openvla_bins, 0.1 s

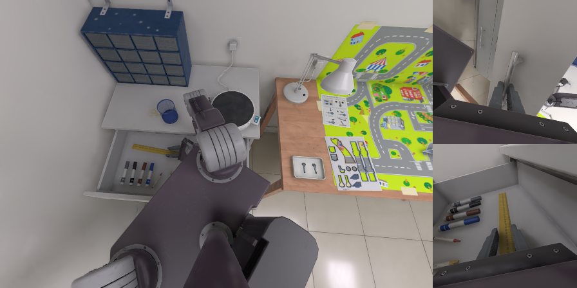R -261 46 976, -86 8 51, 14 -91 38, 31. L -212 320 830, 34 -50 80, 4 -84 -54, 12. Camera 937, 0 -38 -92

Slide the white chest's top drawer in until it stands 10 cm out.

128 129 126 128 128 128 1 128 128 128 128 128 128 1
